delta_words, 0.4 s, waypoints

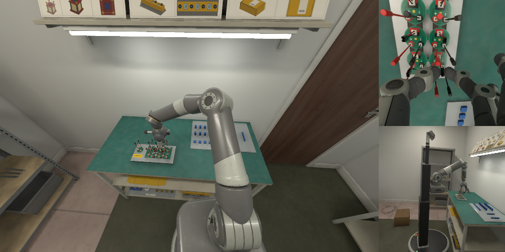R -197 766 569, 0 99 11, 7 -11 99, 4, tips 0 -15 175, 30 95 176, 0 13 178, -30 96 176. Base. Head -7 46. Camera 896, 0 72 70, 100 0 0

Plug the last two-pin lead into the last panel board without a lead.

R up 25 tipaway 0 open 10t500494500i500525485m500505499r500522486 B500500501
